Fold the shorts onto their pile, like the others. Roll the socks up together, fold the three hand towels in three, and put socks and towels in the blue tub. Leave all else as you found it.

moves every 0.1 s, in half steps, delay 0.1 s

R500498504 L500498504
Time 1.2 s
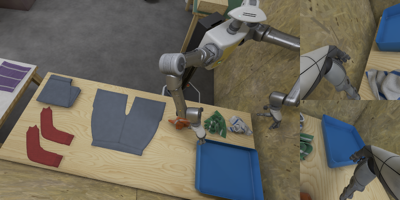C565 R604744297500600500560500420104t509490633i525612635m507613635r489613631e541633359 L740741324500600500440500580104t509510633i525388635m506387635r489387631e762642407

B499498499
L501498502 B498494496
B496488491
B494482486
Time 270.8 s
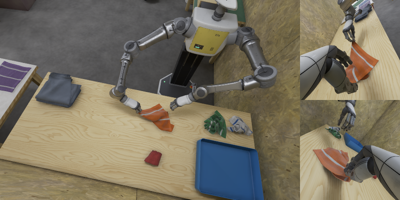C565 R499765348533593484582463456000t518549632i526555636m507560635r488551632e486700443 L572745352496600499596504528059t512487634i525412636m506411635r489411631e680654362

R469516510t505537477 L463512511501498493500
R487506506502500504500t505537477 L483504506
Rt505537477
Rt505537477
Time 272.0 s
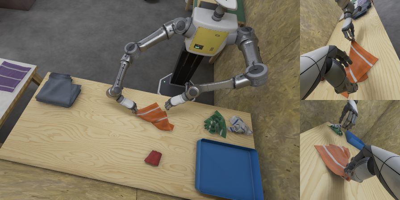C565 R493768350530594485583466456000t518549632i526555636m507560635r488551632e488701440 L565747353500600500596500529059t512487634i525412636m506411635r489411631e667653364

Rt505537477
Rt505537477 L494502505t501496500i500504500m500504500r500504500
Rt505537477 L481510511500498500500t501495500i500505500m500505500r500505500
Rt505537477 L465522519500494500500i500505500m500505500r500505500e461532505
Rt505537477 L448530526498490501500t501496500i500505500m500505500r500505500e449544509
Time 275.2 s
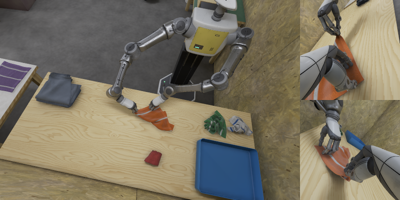C565 R493768350530594485583466456000t518549632i526555636m507560635r488551632e488701441 L536783366500600500587500550043t514479634i525420635m506420635r489419632e639693378

Rt505537477 L503502501
Rt505537477 Lt500500501
Rt505537477
Rt505537477 L504502503i500499501
Rt505537477
Rt505537477 Lm500499501
Rt505537477
Rt505537477
Rt505537477 Lt501497500i500503500m500502500r500502500
Rt505537477 L503502501t501494500i500506500m500505500r500505500
Rt505537477 L500502500i500507500m500505500r500505500
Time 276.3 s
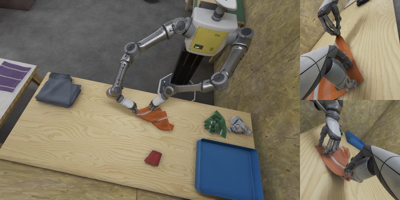C565 R493768350530594485583466456000t518549632i526555636m507560635r488551632e488701440 L536783366500600499587501550042t514478635i525421636m506420635r489420632e639693378

Rt505537477 L500500500t501494500i500507500m500505500r500505500
Rt505537477 L500500500t501494500i500507500m500505500r500505500
Rt505537477 L500502500t501494500i500507500m500505500r500505500
Rt505537477 Lt501494500i500508500m500505500r500505500
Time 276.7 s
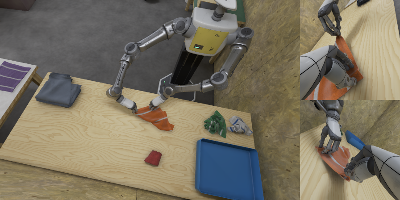C565 R493768350530594485583466456000t518549632i526555636m507560635r488551632e488701440 L535783366500600500587500550028t515472635i525428636m506427635r489427632e638693378

Rt505537477 L503502501t501495500i500508499m500505500r500505500
Rt505537477 L502502499t501494500i500508499m500505500r500505500
Rt505537477 L500504500t501494500i500508499m500505500r500506500
Rt505537477 L500504500t501494500m500505500r500506500
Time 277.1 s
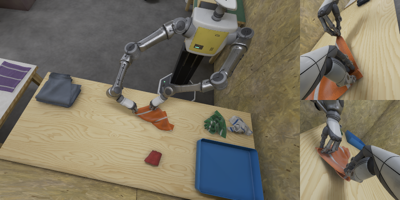C565 R493768350530594485583466456000t518549632i526555636m507560635r488551632e488701440 L534783365500600500587500550016t516466635i525435636m506433636r489433632e638693378

Rt505537477 Lt501493499i499507499m500505500r500506500
Rt505537477 L503504501t501492499i499502499m500506500r500506500
Rt505537477 L500504500t501492499m500506499r500506500
Rt505537477 L500504500t501497499m500506499r500506500
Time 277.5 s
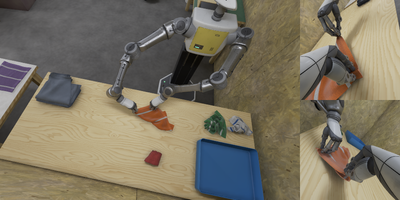C565 R493768350530594485583466456000t519549632i526555636m507560635r488551632e488701440 L534783365500600500587500550008t516462635i525438636m506438636r489441632e637693379

Rt505537477 L500504500m500506499r500506500
Rt505537477 Lm500506500r500505500
Rt505537477 L503502501m500506499
Rt505537477 Lt502486496i499505498m500503498r500499499
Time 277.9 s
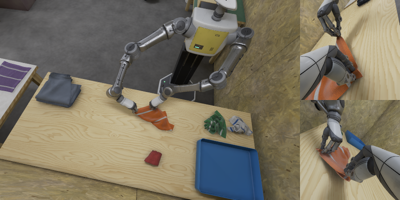C565 R493768350530594485583466456000t518549632i526555636m507560635r488551632e488701440 L533783365500600500587500550006t516463635i525439635m507442636r489447632e636693379

Rt505537477 L504504503t504469488i498514494m499508495
Rt505537477 Lt506457477i496522490m499512493
Rt505537477 Lt506458476i496523489m499513493
Rt505537477 Lt506459476
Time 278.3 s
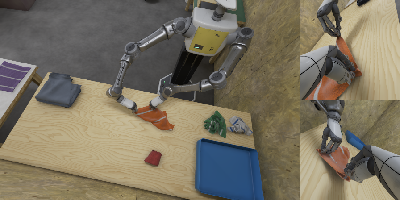C565 R493768350530594485583466456000t518549632i526555636m507560635r488551632e488701440 L533783365500600500587500550000t518456633i527442634m506442635r489446631e636694379

Rt505537477 Lt506459476m500514493r500501500
Rt505537477 L504504500t506460476
Rt505537477 Lt506460476m499515493
Rt505537477 Lt506459476i494523489r500501500
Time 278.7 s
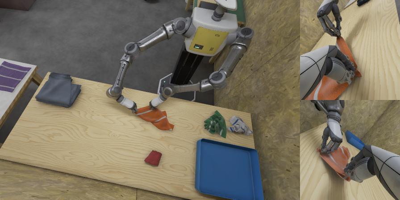C565 R493768350530594485583466456000t518549632i526555636m507560635r488551632e488701440 L533783365500600500587500550000t518455633i526442635m508442635r489447631e636694379

Rt505537477 Lt506459476
Rt505537477 Lt506459475i494523488m500515492
Rt505537477 L505502502t506459475i494524488r500501500
R504494503t505537477 L509492500499502503500t506459475e512510497
R504488505t505537477 L514480498498506505500t506459475m500515492e530516488
